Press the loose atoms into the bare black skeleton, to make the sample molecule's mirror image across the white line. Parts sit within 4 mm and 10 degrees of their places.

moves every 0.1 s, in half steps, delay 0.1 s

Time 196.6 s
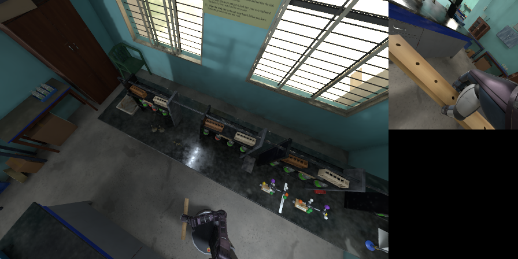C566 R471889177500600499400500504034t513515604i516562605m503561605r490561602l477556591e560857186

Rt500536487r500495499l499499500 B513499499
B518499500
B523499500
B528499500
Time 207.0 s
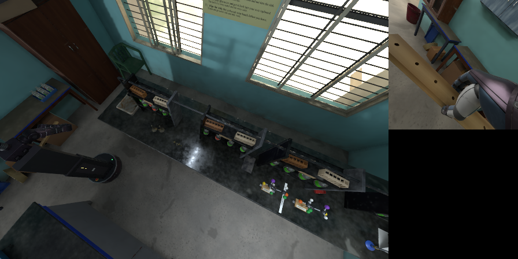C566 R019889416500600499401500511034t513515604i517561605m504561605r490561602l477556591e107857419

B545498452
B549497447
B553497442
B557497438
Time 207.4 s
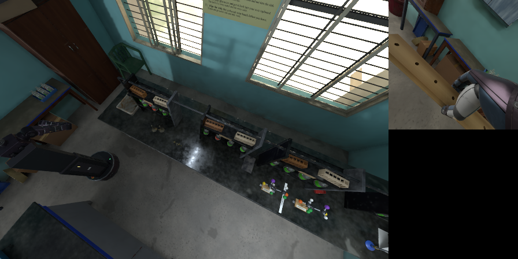C566 R016889433500600499403500524034t513515604i517561605m504561605r490561602l477556591e104857425

B562496433
B565496430
B568496427
B569495425
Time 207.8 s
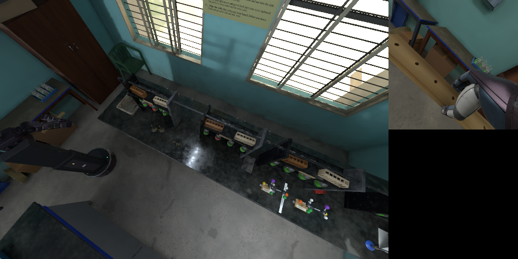C566 R017889459500600500409500542034t513515604i517561605m504561605r490561602l477556591e101857434

B573494421
B574494419
B576495418
B577494417
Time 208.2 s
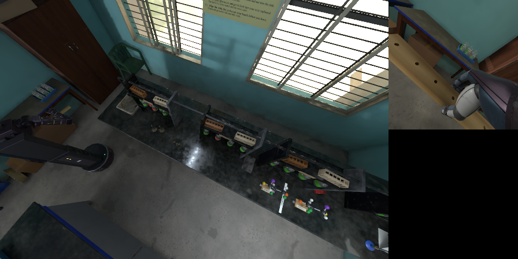C566 R023889488500600499421500561034t513515604i517561605m504561605r490561602l477556591e100857445

B578494416
B578494415
B577495417
B576494418
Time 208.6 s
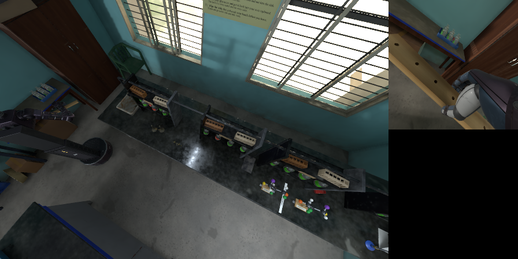C566 R036889517500600499437500578034t513515604i517561605m504561605r490561602l477556591e102857457

B575494419
B574494420
B572495422
B569495425
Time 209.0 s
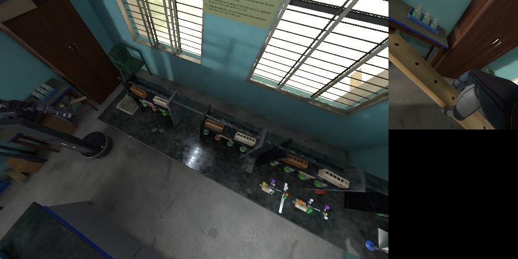C566 R056889542500600499457500590034t513515604i517561605m504561605r490561602l477556591e106857468

Rt500536487m500488497l501499500 B566496428
B563496432
B560497435
B556497439
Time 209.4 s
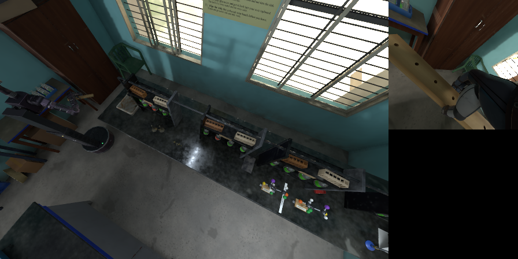C566 R078889559499600499476500597034t512515604i517561605m503561606r490561602l477557592e111857477

B551498444
B547498450
B543498454
B538498459
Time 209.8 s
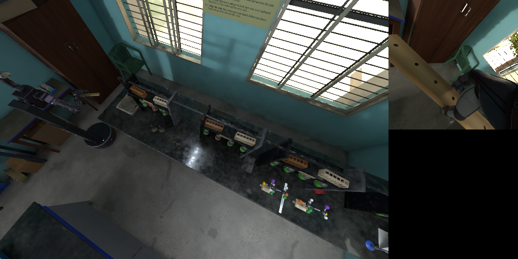C566 R097889570499600500493500600034t512515604i517561605m503561606r490561602l477557592e117857483

B532499465
B527499471
B522500477
B516500483
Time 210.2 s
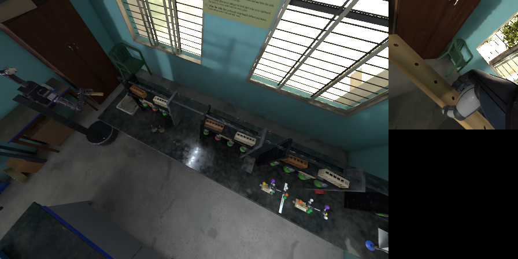C566 R111889575499600500503500600034t512515604i517561605m503561606r490561602l477557592e121857486

B510500489
B505500495
B508500498
B519500500
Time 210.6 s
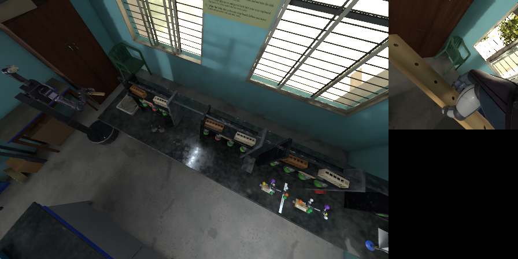C566 R115889576499600500507500600034t512515604i517561605m503561606r490561602l477557592e122857487

B535500500
B549500500
B557500500
B561500500
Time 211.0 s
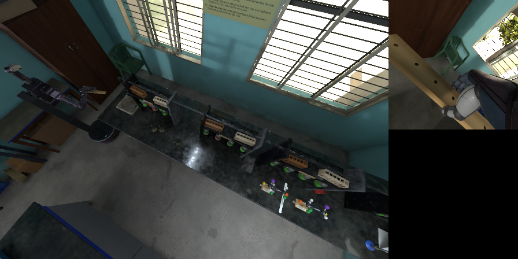C566 R120889586500600500507500600034t512515604i517561605m503561606r490561602l477557592e128857499

B558500500
B552500500
Rt502536487m501488496l500498500 B542500500
B528500500
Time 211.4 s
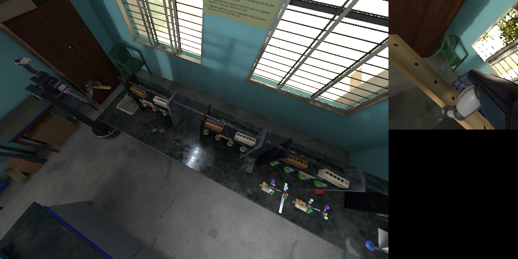C566 R132889609499600500507501600034t512515604i517561605m503561606r490561602l477557592e138857520

B513500500
hold
hold
hold
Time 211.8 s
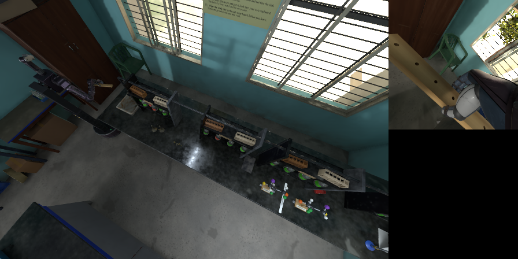C566 R135889615499600500507500600034t512515604i517561605m503561606r490561602l477557592e142857526

hold
hold
Rl499499500
hold
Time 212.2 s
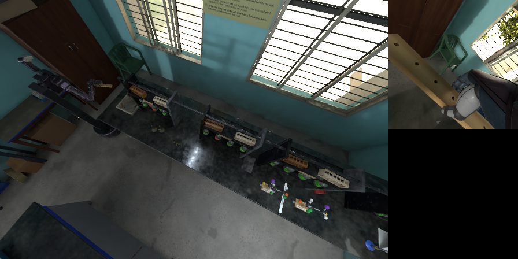C566 R135889615499600500507500600034t512515604i517561605m503561606r490561602l477557592e142857526

hold
B501500500
B505500499
B510499499
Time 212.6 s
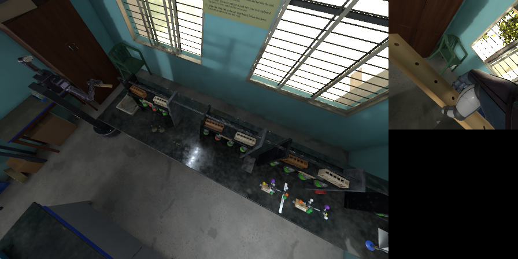C566 R135889614499600500507500600034t512515604i517561605m503561606r490561602l476557592e142857526

B516499498
B521499497
B526499496
B532498496
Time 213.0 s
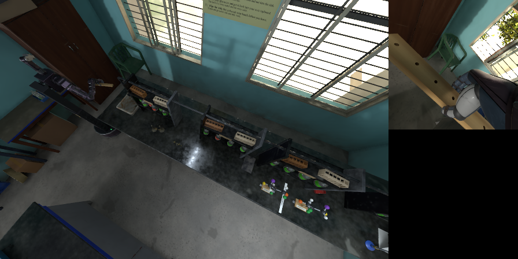C566 R138889619499600500507500600034t512515604i517561605m503561606r490561602l476557592e144857531

B537498495
B542498494
B546498493
B550497493
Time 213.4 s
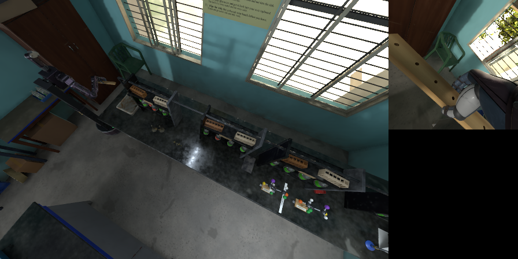C566 R146889630499600500509500600034t512515604i517561605m503561606r490561602l476557592e151857542

B554497492
B558497492
B562497491
B565496491
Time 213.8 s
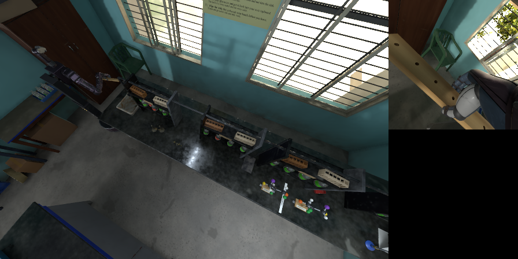C566 R159889647499600500511500599034t512515604i517561605m503561606r490561602l476557592e162857559

B568496490
B570496490
B573496490
B574495490
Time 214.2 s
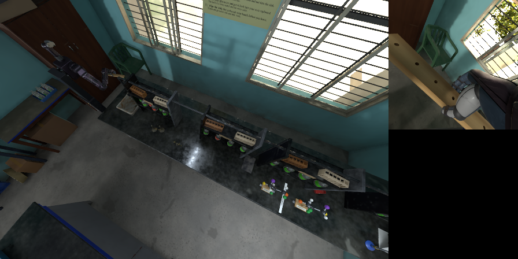C566 R176889668499600500514500599034t512515604i517561605m503561606r490561602l476557592e177857580

B575495489
B576495489
B579496489
B578496489
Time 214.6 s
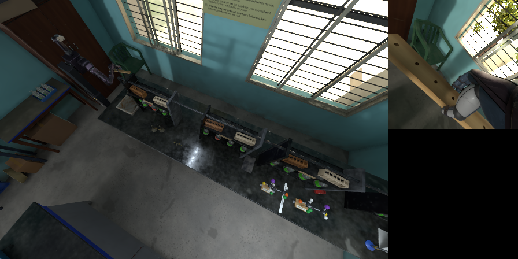C566 R195889691499600500517500599034t512515604i517561605m503561606r490561602l476557592e193857602

B578496489
B577495489
B577495489
B576495489
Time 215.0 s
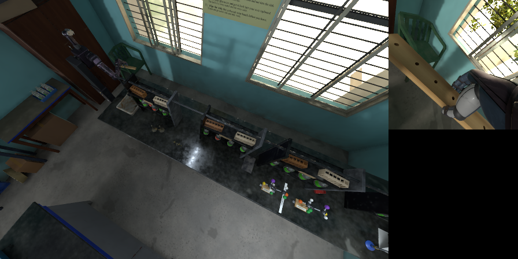C566 R215889714499600500520500598034t512515604i517561605m503561606r490561602l476557592e211857625

B573496490
B572496490
B569496490
B565496491
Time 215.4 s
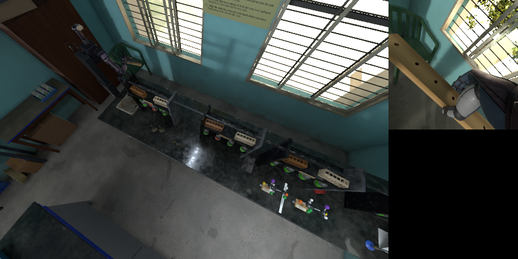C566 R236889735499600500523500597034t512515604i517561605m503561606r490561602l476557592e229857647

B562497491
B559497492
B555497492
B551497493
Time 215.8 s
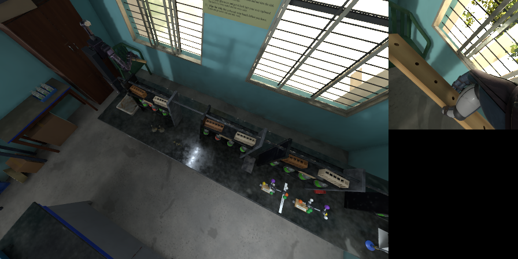C566 R254889753499600500525500597034t512515604i517561605m503561606r490561602l476557592e244857665

B547498493
B542498494
B538498495
B532498496
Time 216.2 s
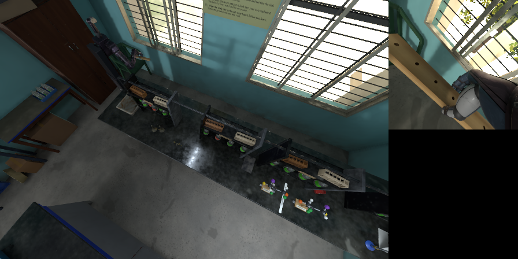C566 R268889766499600500527500596034t512515604i517561605m503561606r490561602l476557592e256857678

B527498496
B522499497
Rt501536487m500487495l501499499 B517499497
B511500498
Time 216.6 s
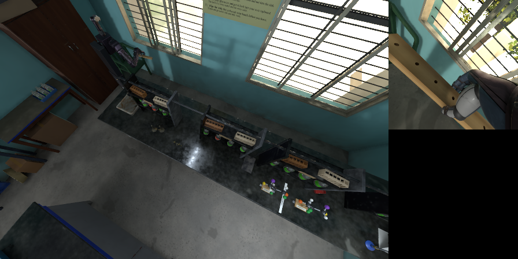C566 R276889774499600500528500596034t512515604i517561605m503561606r490561602l476557592e264857686

B505500499
Ri500482495m501488495l500498500 B503500498
B505500492
B509500483
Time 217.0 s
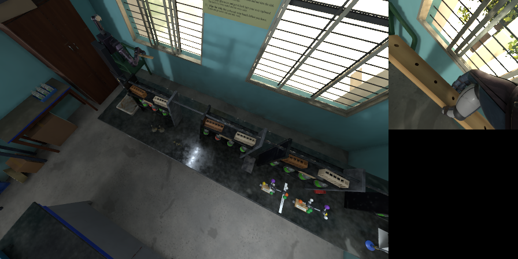C566 R278889776499600500528500596034t512515604i517561605m502561605r490561602l477557591e266857688

B514500474
B519499467
B524499459
B528499451
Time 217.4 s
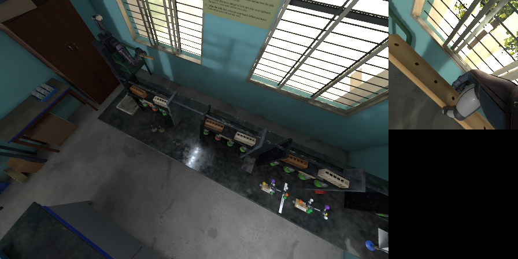C566 R284889773499600500535500594034t512515604i517561605m503561605r490561602l477557591e266857686

B532498444
B535498438
B539498432
B541497427
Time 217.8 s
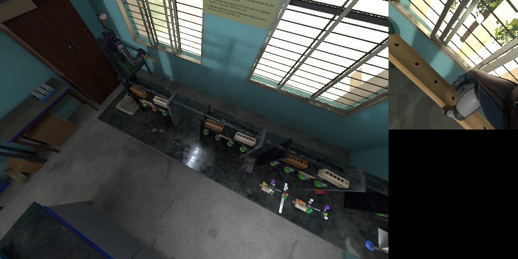C566 R300889765499600500549500587034t512515604i517561605m503561605r490561602l477557591e268857683

B544497423
B546496418
B547497416
B549496413
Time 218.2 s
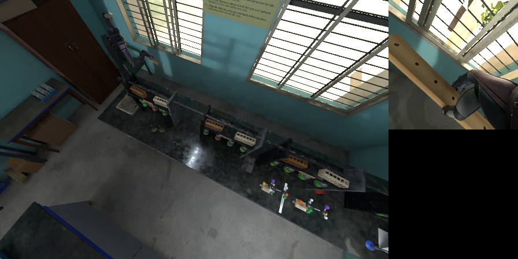C566 R318889751499600500566500575034t512515604i517561605m503561605r490561602l477557591e270857677

B550496411
B550496412
B550496412
B549496413
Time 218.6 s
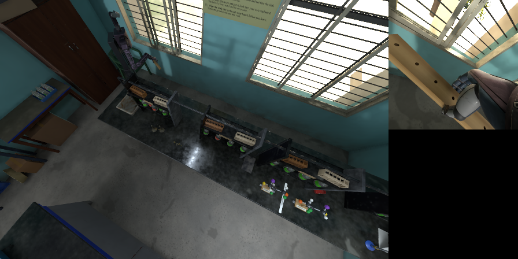C566 R335889731499600500583500556034t512515604i517561605m503561605r490561602l477557591e270857671

B548496415
B547496417
B545497421
B542497425
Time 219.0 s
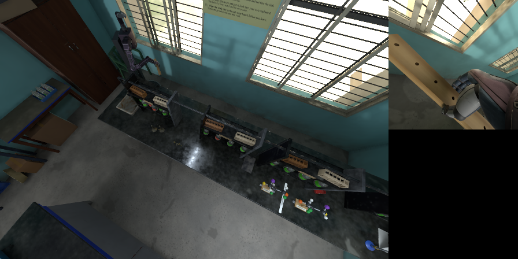C566 R346889710499600501593500537034t512515604i517561605m503561605r490561602l477557591e269857664

B539498430
B536498436
B533498442
B529498450
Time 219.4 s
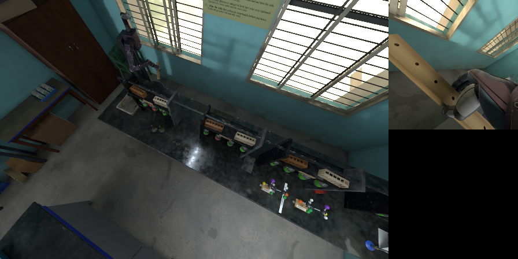C566 R352889685500600501599500514034t512515604i517561605m503561605r490561602l477557591e266857660

B525499456
Rm501488496l499498500 B521500463
B516500471
B512500480
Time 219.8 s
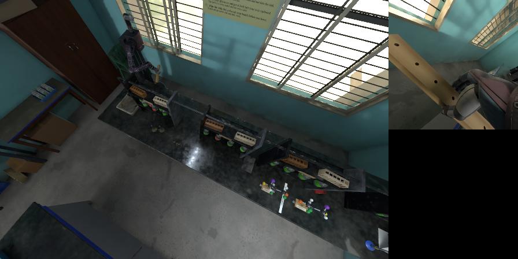C566 R352889671500600501600500501034t512515604i517561605m503561605r490561602l477557591e265857657

B507500488
Rl499499500 B503500496
B505500499
B511501500
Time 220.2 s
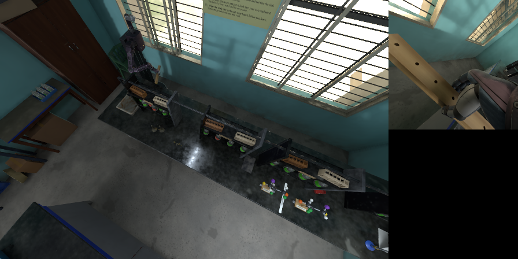C566 R352889667500600501600500497034t512515604i517561605m503561605r490561602l476557592e264857656

B520503500
B527504501
B534504500
B541505500
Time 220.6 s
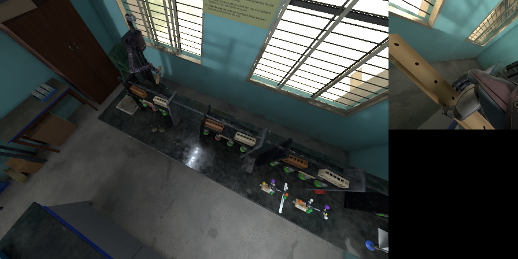C566 R358889665500600501600500497034t512515604i517561605m503561605r490561602l476557592e271857654

B547506500
B553506500
B558507500
B563508500
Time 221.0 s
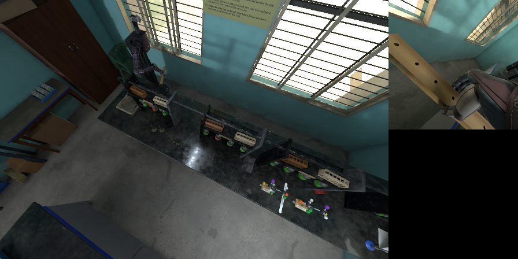C566 R376889659500600501600500497034t512515604i517561605m503561605r490561602l476557592e289857649

B566508500
B570508500
B572509500
B575509500
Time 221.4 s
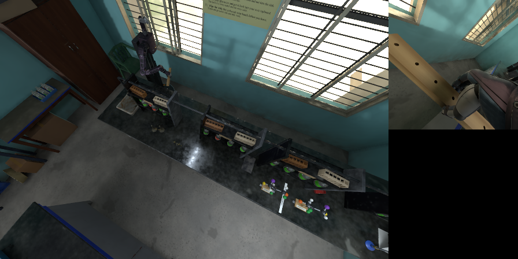C566 R402889651500600501600500497034t512515604i517561605m503561605r490561602l476557592e314857641

B575509500
B576509500
B574509499
B574509499
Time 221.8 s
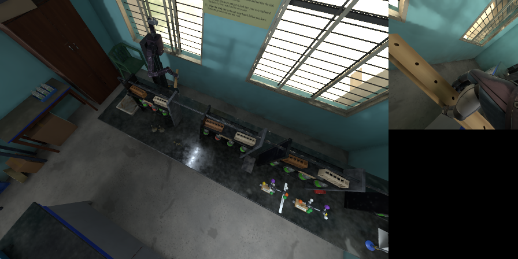C566 R432889642500600501600500497034t512515604i517561605m503561605r490561602l476557592e344857631

B572509500
B570508500
B565508500
B561508500
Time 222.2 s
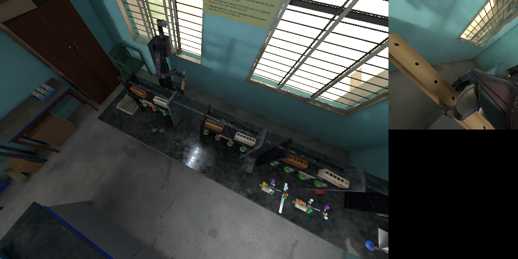C566 R460889633500600501600500497034t512515604i517561605m503561605r490561602l476557592e372857622

Rl500499499 B556507500
B551506500
B545505500
Rl501497500 B540505500
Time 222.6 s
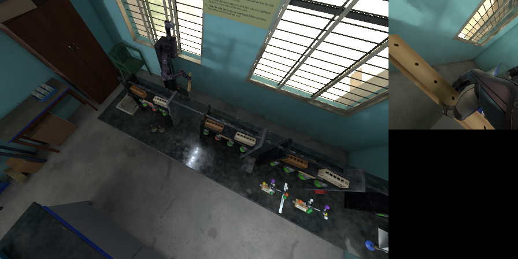C566 R483889626500600501600500497034t512515604i517561605m503561605r490561602l476557591e395857615

B533504500
B526503500
B519502500
B511501500
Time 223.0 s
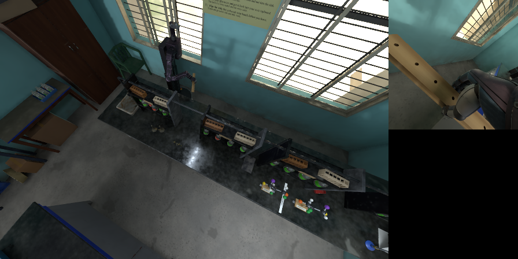C566 R497889622500600501600500497034t512515604i517561605m503561605r490561602l476557591e408857611

B505501500
B504500500
B507500500
B513500500
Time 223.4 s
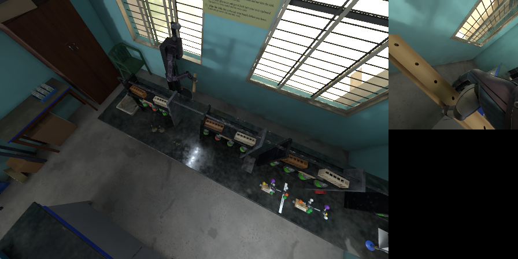C566 R499889621500600501600500497034t512515604i517561605m503561605r490561602l476557591e411857610

B518500500
B523500500
B528500500
B533500500
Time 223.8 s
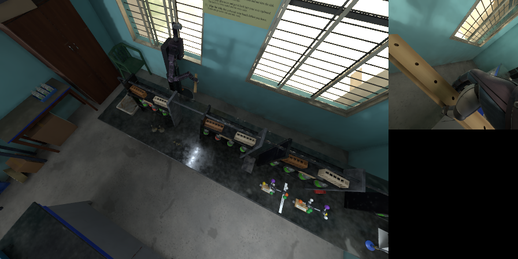C566 R506889618500600501600500497034t512515604i517561605m503561605r490561602l476557591e418857607

B538500499
B542500499
B546500500
B551500500
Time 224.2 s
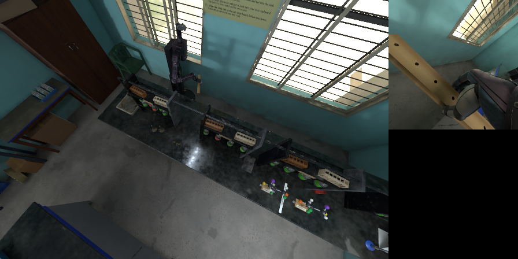C566 R519889612500600501600500497034t512515604i517561605m503561605r490561602l476557591e431857601

B554500500
B558500500
B561500500
B564500500
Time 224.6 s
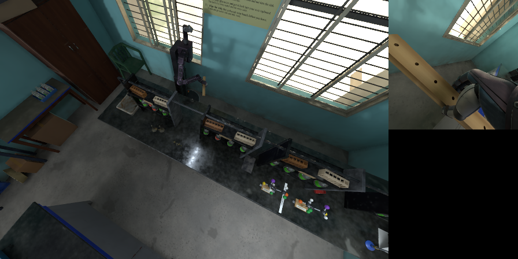C566 R539889603500600501600500497034t512515604i517561605m503561605r490561602l476557591e451857592

B567500500
B570500500
B572500499
B573500499
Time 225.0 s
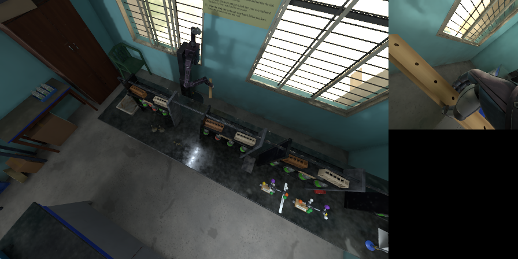C566 R564889591500600501600500497034t512515604i517561605m503561605r490561602l476557591e476857581

B575500500
B576500500
B578500500
B578500500
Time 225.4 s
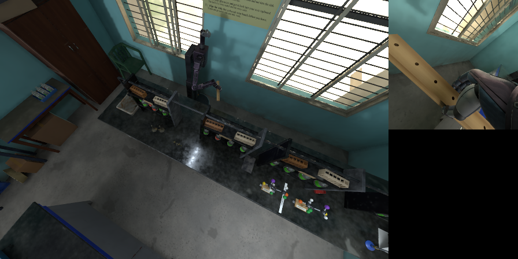C566 R591889579500600501600500497034t512515604i517561605m503561605r490561602l476557591e504857568

B579500500
B578500499
B578500499
B577500500
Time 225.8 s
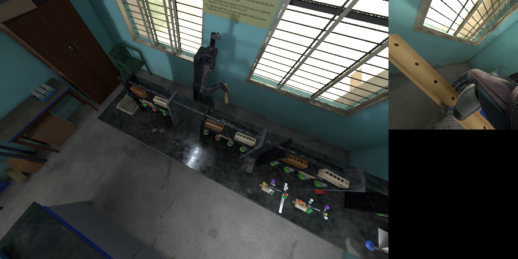C566 R621889565500600501600500497034t512515604i517561605m503561605r490561602l476557591e533857555

B576500500
B574500500
B572500500
B570500500
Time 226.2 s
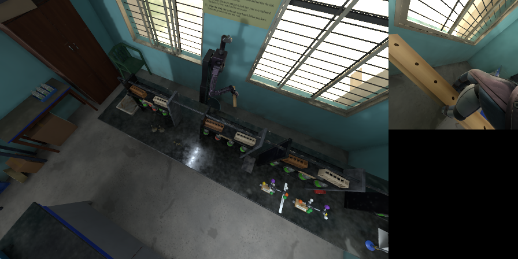C566 R649889552500600501600500497034t512515604i517561605m503561605r490561602l476557591e561857542

B567500499
B565500499
B561500500
B559500500
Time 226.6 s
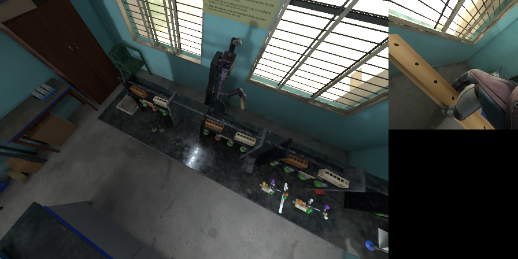C566 R674889540500600501600500497034t512515604i517561605m503561605r490561602l476557591e586857531

B556500500
B551500500
B547500500
B543500500
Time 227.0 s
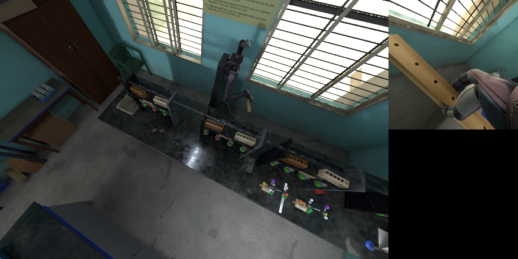C566 R695889531500600501600500497034t512515604i517561605m503561605r490561602l476557591e607857521

B539500500
B534500500
B529500500
B524500500
